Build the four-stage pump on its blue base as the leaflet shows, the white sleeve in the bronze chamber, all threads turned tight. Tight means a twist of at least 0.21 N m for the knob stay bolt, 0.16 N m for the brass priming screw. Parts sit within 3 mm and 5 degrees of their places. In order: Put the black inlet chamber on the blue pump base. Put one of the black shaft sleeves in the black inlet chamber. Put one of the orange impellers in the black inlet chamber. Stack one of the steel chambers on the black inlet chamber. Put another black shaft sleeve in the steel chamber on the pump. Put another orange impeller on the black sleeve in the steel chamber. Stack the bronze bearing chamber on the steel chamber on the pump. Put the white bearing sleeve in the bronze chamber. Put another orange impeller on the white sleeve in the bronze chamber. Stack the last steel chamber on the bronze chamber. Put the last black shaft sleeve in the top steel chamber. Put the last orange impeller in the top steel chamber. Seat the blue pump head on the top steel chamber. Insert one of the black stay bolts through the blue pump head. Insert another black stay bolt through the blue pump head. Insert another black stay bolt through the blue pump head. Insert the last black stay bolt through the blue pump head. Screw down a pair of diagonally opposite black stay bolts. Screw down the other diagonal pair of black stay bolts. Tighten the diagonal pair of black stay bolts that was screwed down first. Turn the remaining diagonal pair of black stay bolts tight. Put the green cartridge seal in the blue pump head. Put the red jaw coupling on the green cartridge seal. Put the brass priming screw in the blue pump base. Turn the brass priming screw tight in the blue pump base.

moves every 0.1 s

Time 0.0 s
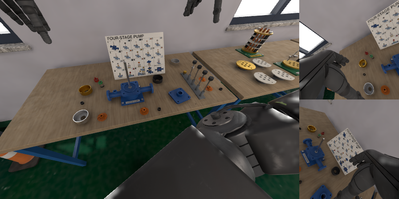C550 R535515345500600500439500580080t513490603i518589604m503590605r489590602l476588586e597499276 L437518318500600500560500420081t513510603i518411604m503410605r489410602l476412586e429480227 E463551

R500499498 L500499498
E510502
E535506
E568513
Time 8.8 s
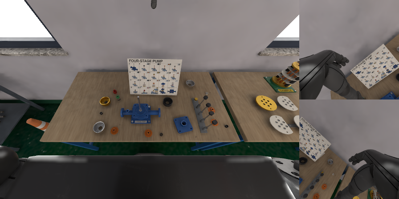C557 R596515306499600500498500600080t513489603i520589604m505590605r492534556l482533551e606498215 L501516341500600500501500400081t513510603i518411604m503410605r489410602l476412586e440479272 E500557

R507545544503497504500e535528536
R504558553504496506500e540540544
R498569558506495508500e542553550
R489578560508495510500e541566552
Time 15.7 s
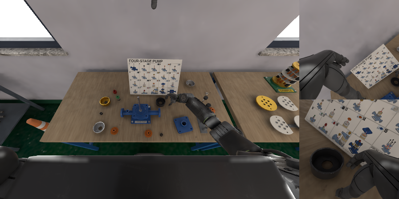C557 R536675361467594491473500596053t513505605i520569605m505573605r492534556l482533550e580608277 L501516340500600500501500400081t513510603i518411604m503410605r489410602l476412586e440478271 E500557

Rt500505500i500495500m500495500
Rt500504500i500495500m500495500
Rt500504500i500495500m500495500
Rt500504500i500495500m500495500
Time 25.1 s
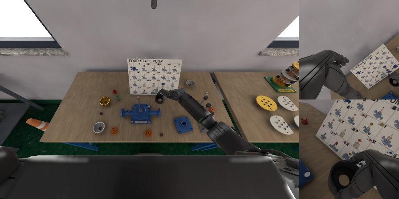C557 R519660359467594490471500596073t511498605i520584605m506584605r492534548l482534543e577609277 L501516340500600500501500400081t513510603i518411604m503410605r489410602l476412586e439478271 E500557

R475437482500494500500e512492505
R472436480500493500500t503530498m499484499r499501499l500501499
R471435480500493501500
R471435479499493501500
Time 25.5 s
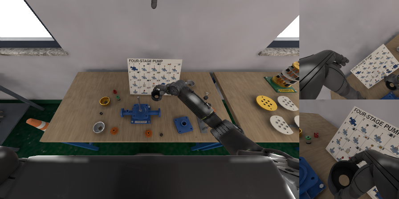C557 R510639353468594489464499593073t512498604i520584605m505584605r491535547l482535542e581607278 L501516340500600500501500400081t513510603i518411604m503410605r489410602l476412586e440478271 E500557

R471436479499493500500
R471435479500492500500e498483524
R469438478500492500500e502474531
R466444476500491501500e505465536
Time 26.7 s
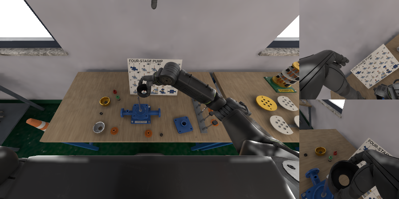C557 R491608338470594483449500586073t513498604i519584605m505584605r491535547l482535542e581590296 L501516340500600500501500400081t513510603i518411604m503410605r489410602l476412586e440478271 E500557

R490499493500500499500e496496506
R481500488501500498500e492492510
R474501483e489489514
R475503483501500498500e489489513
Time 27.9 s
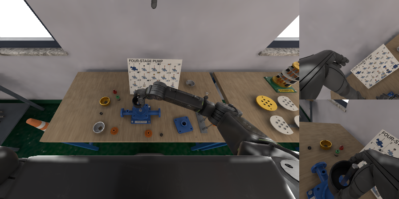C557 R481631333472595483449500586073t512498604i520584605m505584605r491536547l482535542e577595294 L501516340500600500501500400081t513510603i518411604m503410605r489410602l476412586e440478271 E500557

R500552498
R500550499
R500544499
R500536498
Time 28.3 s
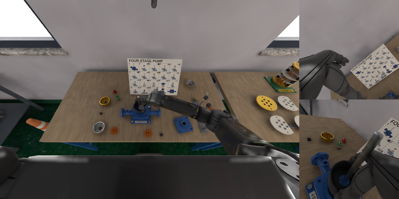C557 R481647333472595483449500586073t512498604i520584605m505584605r491536547l482535542e575601289 L501516340500600500501500400081t513510603i518411604m503410605r489410602l476412586e440478271 E500557

R500525499
R500517499
R500511499
R500508499
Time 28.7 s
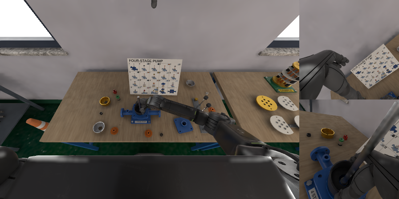C557 R482654333473595483449500586073t512498604i520584605m505583605r491536547l482535542e573603287 L501516340500600500501500400081t513510603i518411604m503410605r489410602l476412586e440478271 E500557

R500504499
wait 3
R499501498t502523500i500489502m500488500
Rt501508501i500496501m500496500
Rt500499500i500501500m500501500
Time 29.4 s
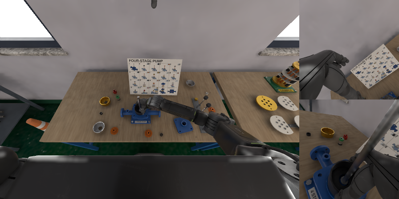C557 R482655333472595484449500586074t511498604i520584605m505584605r491536547l482535542e573604287 L501516340500600500501500400081t513510603i518411604m503410605r489410602l476412586e440478271 E500557

Rt500499500i500501500m500501500
Rt500498500i500501500m500502500
Rt500498500i500501500m500502500
Rt501494499i500503499m500504500r500499501l500499501
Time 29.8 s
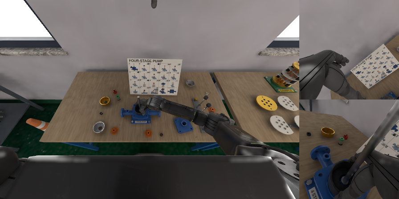C557 R481655333472595484449500586080t511494604i520587605m505587605r491536547l482535542e573604287 L501516340500600500501500400081t513510603i518411604m503410605r489410602l476412586e440478271 E500557

Rr500499504l501498502
Rr500499503l500499503
Rt501499500r500499506l501498504
Rl500499505
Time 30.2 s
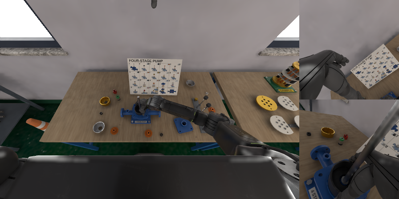C557 R481655333472595484449500586080t512489603i520589604m505589605r491534552l482533546e573604287 L501516340500600500501500400081t513510603i518411604m503410605r489410602l476412586e440478271 E500557

Ri500499500
Rr500500502
Rl501500501
Rr500500501l501500501
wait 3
R500499499
hold
R500497499
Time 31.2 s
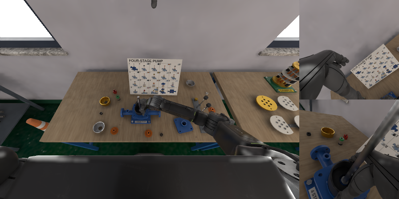C557 R482655333472595484449500586080t512490603i520588604m505589605r492534555l482533550e573604287 L501516340500600500501500400081t513510603i518411604m503410605r489410602l476412586e440478271 E500557

R500489499
R501478500
R503468501e508487510
R507461502t500507501i500494501m500497500
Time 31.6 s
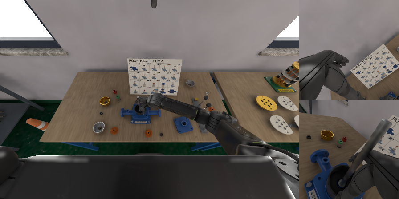C557 R482648333472595484449500586080t512490603i520588604m505589605r492534555l482533550e574602288 L501516340500600500501500400081t513510603i518411604m503410605r489410602l476412586e440478271 E500557

R518458502500502499500t500512501i500487501m500491500
R531458501500504499500t500515501i500484501m500487500
R547469496500507498500t500513500i500487500m500487500
R559480491500510497500t500512500i500487500m500488500
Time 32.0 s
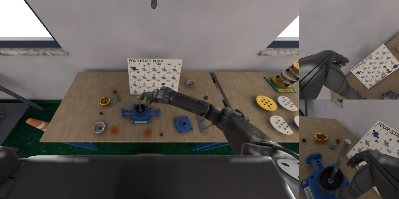C557 R493636333473595486454500589055t513506605i520571605m505576605r491534555l482533550e583597289 L501516340500600500501500400081t513510603i518411604m503410605r489410602l476412586e440478271 E500557

R565490488500512496500t500514500i500488500m500488500
R568493487500513496500t500508500i500490500m500488500e551482471
R568495487499513496500t500505500i500495500m500489500
R568494487499513496500t500503500i500497500m500495500
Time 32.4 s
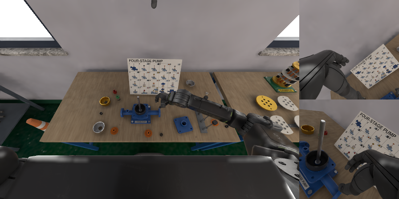C557 R515633330475596490467502595032t513516605i520560605m505562605r492534555l482533550e600592280 L501516340500600500501500400081t513510603i518411604m503410605r489410602l476412586e439478271 E500557

R567495486499513496500t500503500m500496500
R568494486500513496500t500499500i500499500m500499500
R568495486500513496500t500506499i500496499m500496499r500500499
R568495487500513496500t500502500i500500501m500499500r500500501
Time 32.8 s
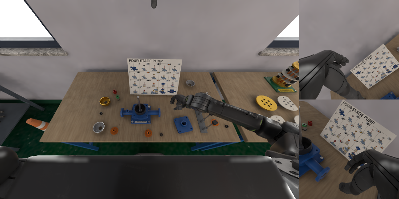C557 R538631326477597493482502598026t513519604i520558605m505559605r492534555l482533550e615582267 L501516340500600500501500400081t513510603i518411604m503410605r489410602l476412586e439478271 E500557

R567495487500513496500t500506499i500498500m500498500r500500499
R567494487499513496500t500499500i500502500m500501500r500500501
R567494487499513496500t500499500m500501500
R567494487500513496500
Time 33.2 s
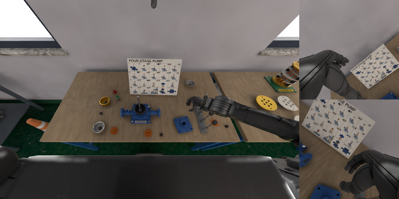C557 R561630323480598496497503600026t513520604i520559605m505559605r492534556l482533550e624567255 L501516340500600500501500400081t513510603i518411604m503410605r489410602l476412586e439478272 E500557

R567494487500513496500
R566494486500513496500
R566496487500513496500
R566500487500513496500
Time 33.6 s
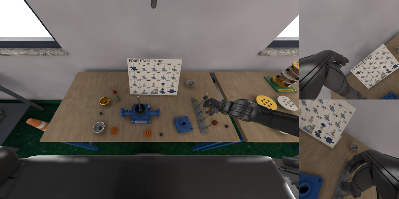C557 R583628319484599499512503599027t513520604i520559605m505559605r492534556l482533550e628550246 L501516340500600500501500400081t513510603i518411604m503410605r489410602l476412586e439478272 E500557

R566506487500512496500
R565513487500512496500
R563521487499512496500
R560529488499512496500
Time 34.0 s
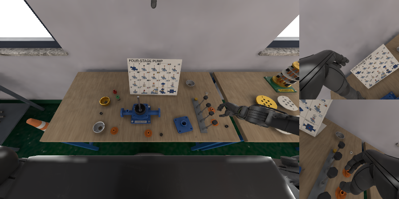C557 R605634316488599501526503596027t513520604i520559605m505559605r492534556l482533550e628540241 L501516341500600500501500400081t513510603i518411604m503410605r489410602l476412586e439478272 E500557

R556536489500511496500
R552541489500511496500
R549544489500510496500
R548545490500510497500
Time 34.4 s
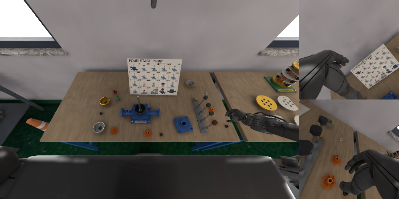C557 R623647313491600502538502592027t513520604i520559605m505559605r492534556l482533550e629545242 L501516341500600500501500400081t513510603i518411604m503410605r489410602l476412586e439478272 E500557

R546544491500509497500
R542542491500509497500
R535535492500507497500
R527527494500506497500
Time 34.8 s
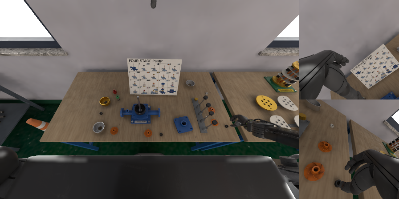C557 R638661310494600502546501589027t513520604i520559605m505559605r492534556l482533550e628555245 L501516341500600500501500400081t513510603i518411604m503410605r489410602l476412586e439478272 E500557

R516516496
hold
hold
R499500499
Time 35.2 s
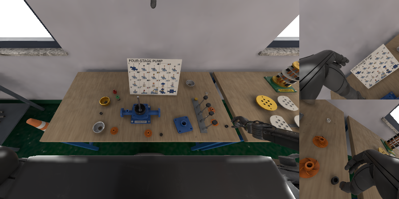C557 R641664310495600502548500588027t513520604i520559605m505559605r492534556l482533550e627559246 L500516340500600500501500400081t513510603i518411604m503410605r489410602l476412586e439478272 E500557

hold
hold
hold
R500507501
R500516502501500500500
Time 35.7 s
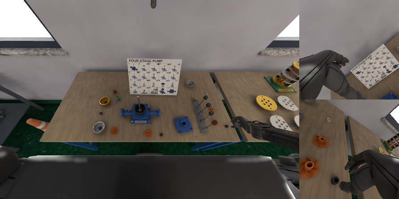C557 R641665310495600502548500588027t513520604i520559605m505559605r492534556l482533550e627559246 L501516341500600500501500400081t513510603i518411604m503410605r489410602l476412586e439478272 E500557

R501525503
R500528503
R499526502
R498522500e493521508
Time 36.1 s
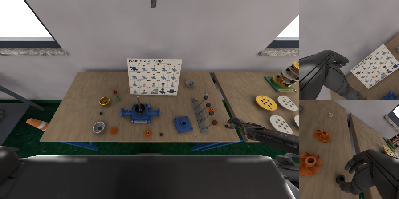C557 R641674311495600503548500588027t513520604i520559605m505559605r492534556l482533550e625568248 L501516341500600500501500400081t513510603i518411604m503410605r489410602l476412586e439478272 E500557

R498517499
R498513500
hold
R499503499
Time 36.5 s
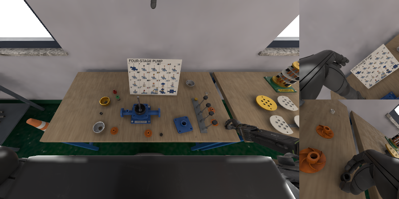C557 R641679312495600503548500587027t513520604i520559605m505559605r492534556l482533550e624573250 L501516340500600500501500400081t513510603i518411604m503410605r489410602l476412586e439478272 E500557

hold
Rt500502500i500498500m500498500
R499499499t500504500i500496500m500496500
hold
Rt500504500i500496500m500496500
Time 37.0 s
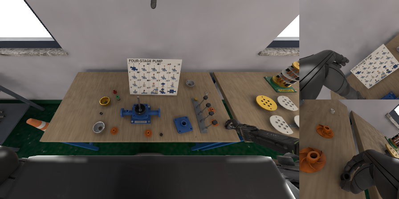C557 R641679311495600503548500587021t513523604i520556605m505556605r492534556l482533550e623573250 L501516340500600500501500400081t513510603i518411604m503410605r489410602l476412586e439478272 E500557

Rt500503500i500496500m500496500
Rt500503500i500496500m500496500
Rt500503500i500496500m500496500
Rt500499500i500496500m500501500
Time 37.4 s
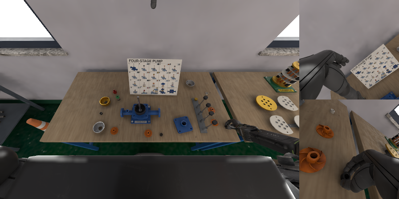C557 R641679312495600503548500587016t513524605i520552605m505553605r492534556l482533550e623573250 L501516340500600500501500400081t513510603i518411604m503410605r489410602l476412586e439478272 E500557

Rt500503500i499500500m500499500r500500499
Rt500504499m500499499r500500498l500500499
Rt500506499i500500499m500497500l500500498
Ri500498499m500497499r500500497
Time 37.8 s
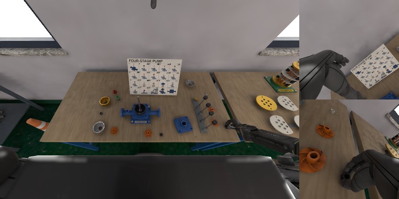C557 R641679312495600503548500587015t513525605i519553605m505553605r492534554l482533549e623573250 L501516340500600500501500400081t513510603i518411604m503410605r489410602l476412586e439478272 E500557

Rt500504499
Rl500501499
Rl500501499
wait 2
R499486499
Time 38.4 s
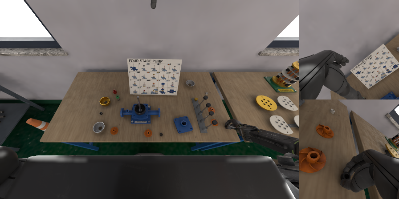C557 R641679311495600503548500587015t513525605i520552605m505553605r492534552l482534547e623573250 L501516340500600500501500400081t513510603i518411604m503410605r489410602l476412586e439478272 E500557

R497473500
R490459501500498500500
R481453502500495500500
R470448504500492500500
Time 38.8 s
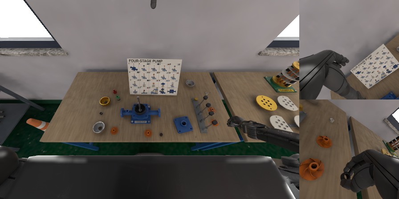C557 R637666312496600503546499589015t513525605i520552605m505553605r492534552l482534547e626563248 L500516340500600500501500400081t513510603i518411604m503410605r489410602l476412586e439478272 E500557

R461447505500489500500
R455446507500487500500
R452446507500486501500
R451445508500486501500
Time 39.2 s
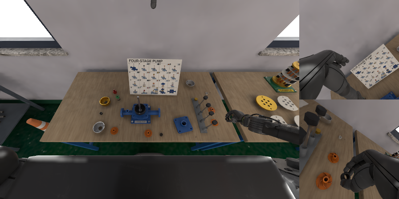C557 R623649315496600502533499594015t513525605i520552605m505553605r492534552l482534547e628550243 L501516341500600500501500400081t513510603i518411604m503410605r489410602l476412586e439478272 E500557

R450446508500485501500
R448449509500485501500
R445453509500484501500
R441458510500483501500
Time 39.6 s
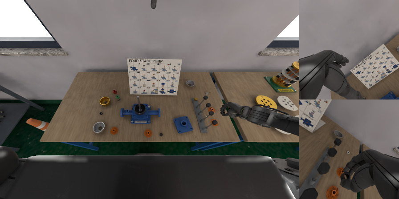C557 R606632318495600502517499599015t513525605i520552605m505553605r492534552l482534547e628542240 L501516341500600500501500400081t513510603i518411604m503410605r489410602l476412586e439478272 E500557

R437464510500482500500
R434471511500481500500
R431478511500480501500
R430484512500480501500
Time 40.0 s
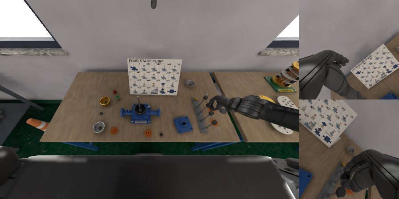C557 R585623321495600500495499600015t513525605i520552605m505553605r492534552l482534547e629544243 L501516341500600500501500400081t513510603i518411604m503410605r489410602l476412586e439478272 E500557

R429488512500480501500
R429490512500480500500
R429491512500479500500
R429491512500479500500e483547543
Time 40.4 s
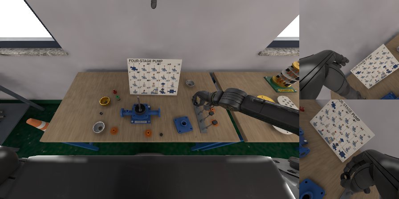C557 R561620325495600499472500596015t513525605i520552605m505553605r492534552l482534547e627560253 L501516340500600500501500400081t513510603i518411604m503410605r489410602l476412586e439478272 E500557

R428492512500479501500
R428491512500480501500
R428492512500480500500
R428491511501480500500
